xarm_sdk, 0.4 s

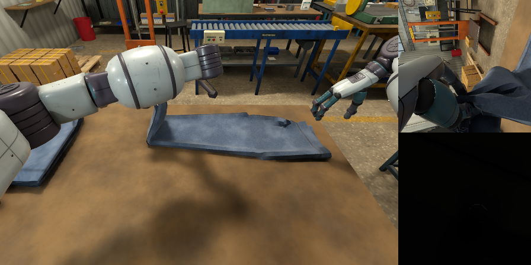R 790 -503 150, -1 0 -100, -1 100 0, 90, tips 21 3 153, 30 113 155, 6 113 155. L 852 155 233, -2 84 -54, -100 -2 1, 0, tips 27 -58 150, 30 -85 153, 5 -73 156. Base. Head 0 43. Camera 221 0 591, 73 0 -68, 0 -100 0
right.set_servo_cartesian([790.4, -502.9, 150.2, -179.9, -0.3, -179.6])
right.set_gripper_position(643)
right.move_thumb(20.9, 2.7, 153.3)
right.move_index(29.5, 113.0, 154.5)
right.move_middle(5.9, 113.1, 154.5)
left.set_servo_cartesian([851.7, 154.6, 233.1, 179.0, 57.1, -89.9])
left.set_gripper_position(3)
left.move_thumb(26.6, -58.2, 149.8)
left.move_index(30.1, -84.7, 153.5)
left.move_middle(5.0, -73.4, 156.4)
base.move(0.0, 0.0, 0.0)
head.move(0.0, 43.0)

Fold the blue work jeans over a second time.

right.set_servo_cartesian([790.4, -502.7, 150.7, -180.0, -0.3, -179.6])
right.set_gripper_position(641)
right.move_thumb(21.0, 3.2, 153.3)
right.move_index(29.5, 112.5, 154.5)
right.move_middle(6.0, 112.6, 154.6)
left.set_servo_cartesian([850.0, 96.3, 215.8, 179.9, 57.6, -89.7])
left.set_gripper_position(0)
left.move_thumb(26.5, -82.7, 137.4)
left.move_index(29.4, -68.6, 148.3)
left.move_middle(6.8, -55.8, 147.8)
